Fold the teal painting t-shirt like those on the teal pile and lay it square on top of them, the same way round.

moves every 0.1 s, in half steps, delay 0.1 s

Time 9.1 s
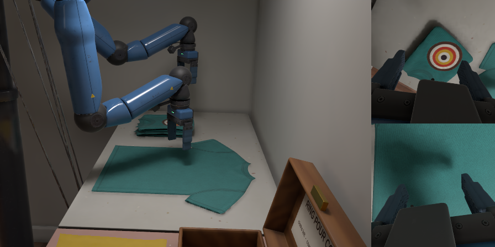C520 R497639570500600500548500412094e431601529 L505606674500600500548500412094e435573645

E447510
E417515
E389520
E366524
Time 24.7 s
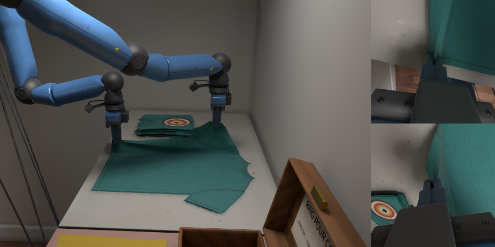C520 R530628590501598518493518402005e461560540 L441645588501599514494514401003e363600597

hold
hold
hold
R500498496
R498492476506500500500 L498496494504500500500
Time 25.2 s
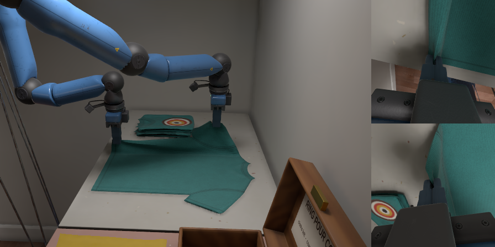C520 R530628590501598518494518402005e461560540 L441645588501599514494514401003e363600597

R494486452512498498500 L496492486508500500500
R494488438512498498500 L498492480512498500500
R495494434514500500500 L498494476512500500500
R497502434514500500500 L498498478512500500500
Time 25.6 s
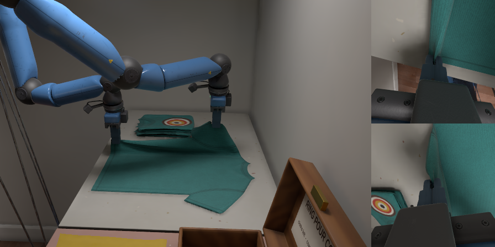C520 R529625579502597525495525403005e455573529 L440644585501598521494521402003e364600595

R498510438514500500500 L498502482510500500500
R496518442514500500500 L498504482510500500500
R496524444512500500500 L500504482512500500500
R498528448512500500500 L500506482512500500500
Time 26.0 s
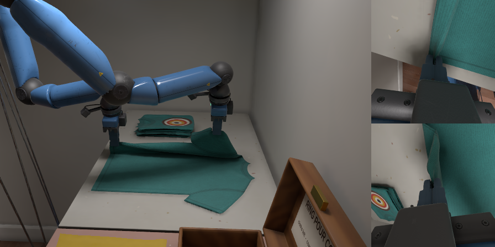C520 R528628566502593536495536407005e450580519 L440644580502596529494529404003e366599593

R498532452514500500500 L498508484510500498500
R498536456514500500500 L498510486510500498500
R498540460514500500500 L500512488510500500500
R500540468512500498500 L500512490510500500500
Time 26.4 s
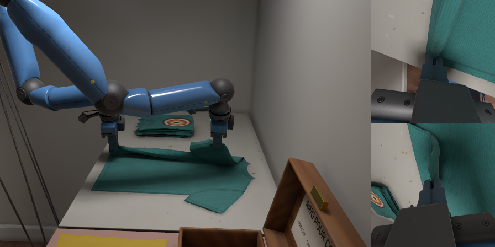C520 R528635556502590544495544410005e448583514 L440646577502593536495536407003e367599592

R498542472512500498500 L500512490510500500500
R498542476512500500500 L498512492510500500500
R500540480512502500500 L498512494510500500500
R500538484510502498500 L500512496510500500500
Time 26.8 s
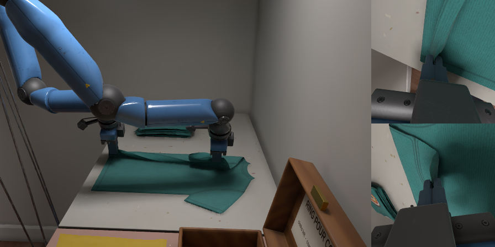C520 R527645549503584554495554416005e447584508 L439649575502590544495544410003e369598589

R498534488508500498500 L500510496508500500500
R500520494
R500506498502500500500
hold
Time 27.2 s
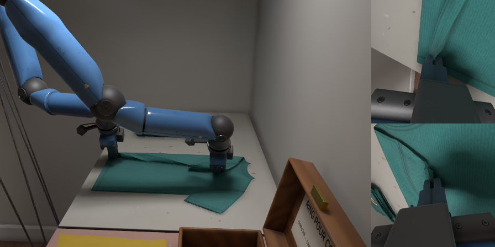C520 R527651547504582558495558419005e447584507 L440651574503588548495548412003e370598588

hold
R500498502
hold
hold
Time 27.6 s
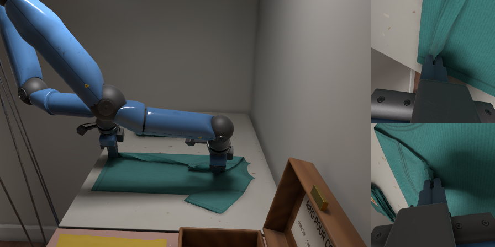C520 R527651547504581558495558419005e448584507 L440651574503588548495548412003e370598588

hold
R500500506
R500498512500500500513 L500500502500500500512
R500496514 L500498506
R500492512500500500527 L500496508500500500523
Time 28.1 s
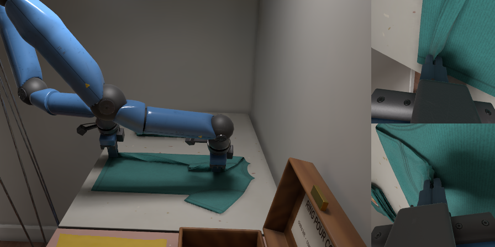C520 R527651549504581558495558419005e448584508 L440651575503588547495547412003e370598588

R500490512 L500494510
R500490512500500500539 L500492510502500500528
R500490512 L500494510
R500492512 L500494510
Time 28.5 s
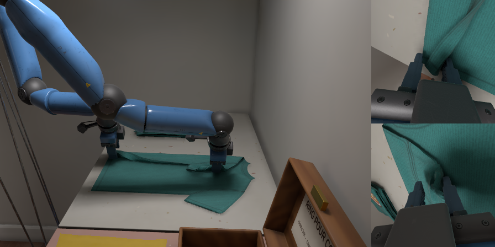C520 R527649552504581558495558419045e448584509 L440650577503588548495548412036e369598589

R500496508
hold
hold
hold
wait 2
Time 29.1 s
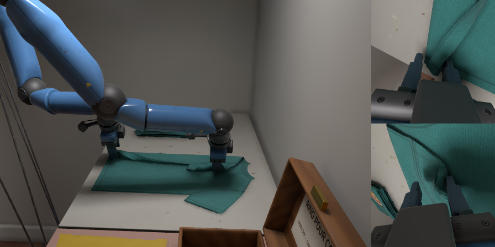C520 R527648553504581558495558419045e448584509 L440649578503588548495548413036e369599589

R500504502484500500500 L500504500486500500500
R500510504468500502500 L500508500474500500500
R500512508462500502500 L498510500470500500500
R500512508460500502500 L498510500470500502500
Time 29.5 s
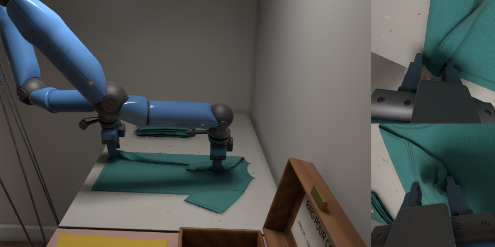C520 R528650554502591541495541409045e449582513 L440651578502594534494534406036e366599592

R500510506462500502500 L500508498470500502500
R498510500464500502500 L500506496470500500500
R500506484472500500500 L500506484476500500500
R500502468480500500500 L498504472484500500500
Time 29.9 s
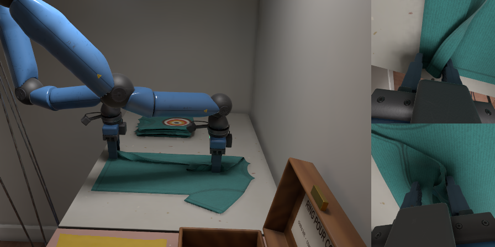C520 R528652553501599516494516402045e452579520 L440652576501599513494513401036e364600595

R498502460484500500500 L498502464488500500500
R496500458486500500500 L498502462488500502500
R496500454490500500500 L498502464
R498500450494500500500 L498500464496500500500
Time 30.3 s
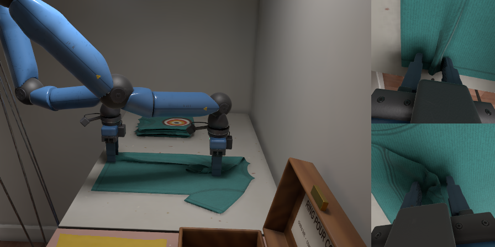C520 R527653544501600506494506400045e451580518 L439653568500600505494505400036e365600594

R498502448 L498500462
R498500448498500502500 L498500462
R498500448496500502500 L498500462498500500500
R498498450 L498498464
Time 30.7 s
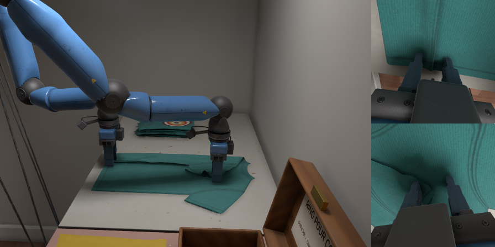C520 R526653532500600504494504400045e449582514 L439653560500600504494504400036e367599592

R498486460498500500500 L500484472496500500500
R498472472496500500500 L500470480
R498466478494500500500 L498464484496500500500
R498466482 L498468486496500500500
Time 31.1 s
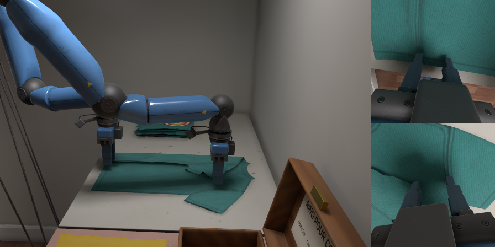C520 R526648525500600501494501400045e447584511 L438648554500600501494501400036e368599591

R498478488498500500500 L500480492
hold
hold
L500500500
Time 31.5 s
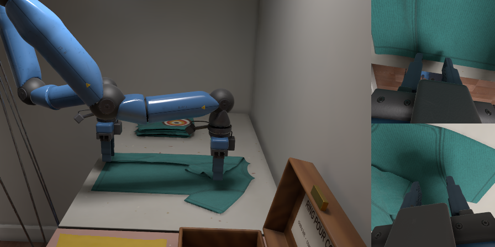C520 R526645523500600500494500400045e447585511 L438645553500600500494500400036e369599590

R498500500 L500500502
R484498496 L508498508
R468498490 L518496516
R456498486 L526494520500500498500
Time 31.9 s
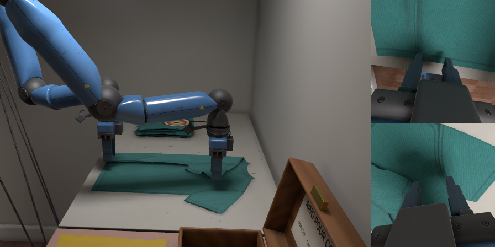C520 R522645522500600500494500400045e443587510 L441645555500600500494500400036e370598590

R450496486 L530494522
R442496488 L534494524500500498500
R436498490 L536494524
R430498491 L540492524500500496500
